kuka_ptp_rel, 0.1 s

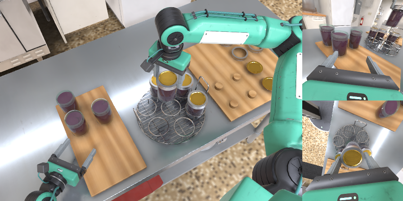R joints 97 69 -78 119 102 -104 133, 471 -345 245, 0 1 -100, 99 17 0, 73. L joints 58 39 -81 104 -79 10 -40, 592 -26 66, 33 -92 -24, -94 -34 0, 92. Torso joints 665. Base. Camera 194 31 882, 35 -38 -86, -75 -66 -2

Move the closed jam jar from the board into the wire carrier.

R: PTP_REL {A1 -0.10, A2 1.12, A3 0.01, A4 0.21, A5 -0.28, A6 0.08, A7 -0.73}
R: GRIP(63.4)
L: PTP_REL {A1 -1.60, A2 -1.27, A3 3.61, A4 -2.74, A5 1.94, A6 3.26, A7 -3.20}
